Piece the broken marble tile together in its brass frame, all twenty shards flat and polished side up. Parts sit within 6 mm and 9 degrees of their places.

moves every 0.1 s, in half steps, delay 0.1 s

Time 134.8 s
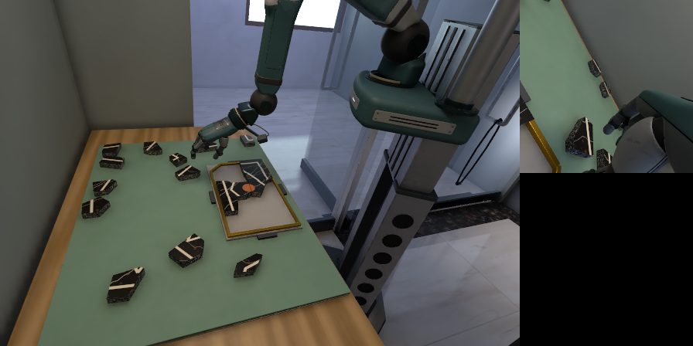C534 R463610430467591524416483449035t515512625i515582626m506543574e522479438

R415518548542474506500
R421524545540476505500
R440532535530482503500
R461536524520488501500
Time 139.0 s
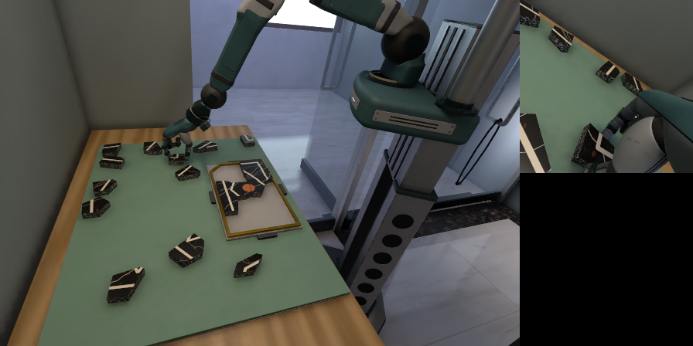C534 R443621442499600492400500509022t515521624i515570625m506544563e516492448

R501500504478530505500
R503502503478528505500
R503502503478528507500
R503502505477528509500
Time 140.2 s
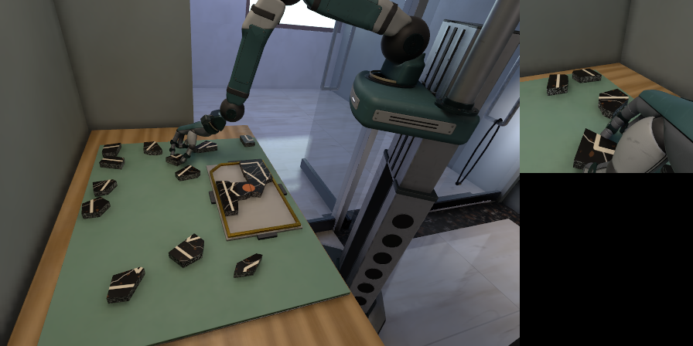C534 R444621443463581454422500563022t515521624i515570625m506544563e515497450

R503452497497502503500
R522444478500496500500
R544448455502490499500
R560462438503484497500
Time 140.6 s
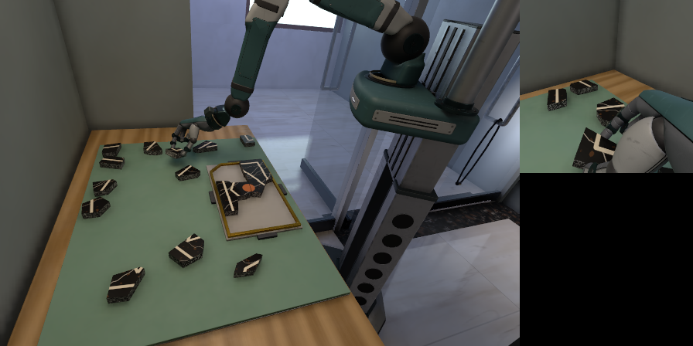C534 R446613441460578452423500564022t515521624i515570625m506544563e517490449

R571478428505482495500
R575486425503480495500
R579490426503480497500
R581492427503480497500
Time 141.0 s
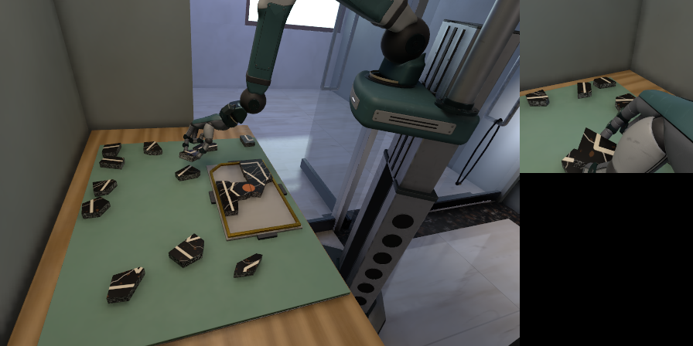C534 R462607425470581450415500553022t515521624i515570625m506544563e522479440

R581494429503478497500
R582496431505478497500
R584498432505476497500
R586500432505476497500
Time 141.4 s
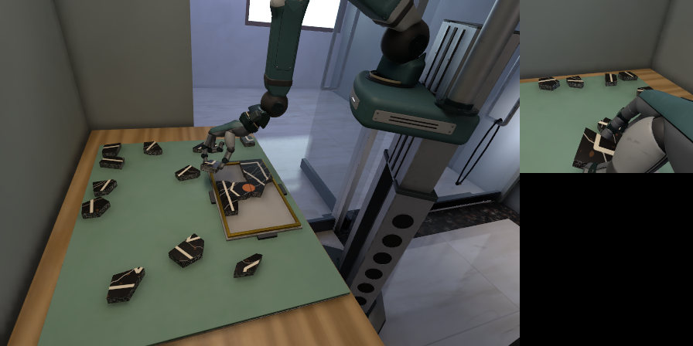C534 R478606413478583449409501540022t515521624i515570625m506544563e525476433

R588502435503476497500
R589504437503474497500
R591506439505474497500
R590508441505472497500
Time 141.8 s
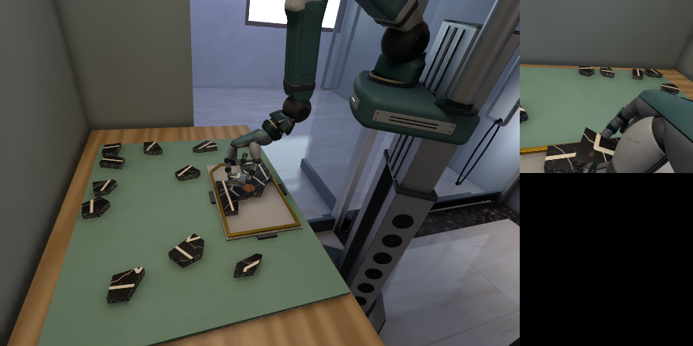C534 R499607398490586449402501521022t515521624i515570625m506544563e530475419

R592512442505472497500
R591516446505470497500
R588520451504472499500
R569530461502478499500
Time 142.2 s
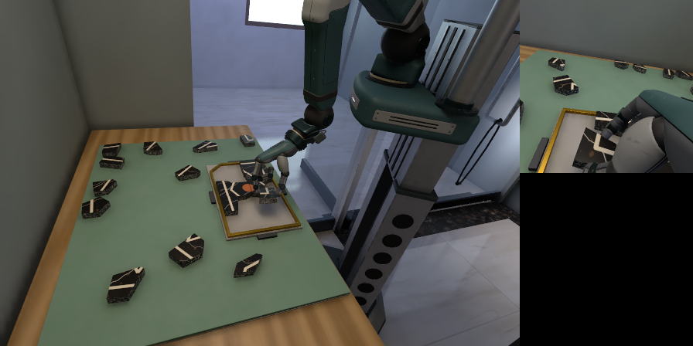C534 R517609388501588452400502502022t515521624i515570625m506544563e534477410

R547536474502484499500
R524524485
hold
hold
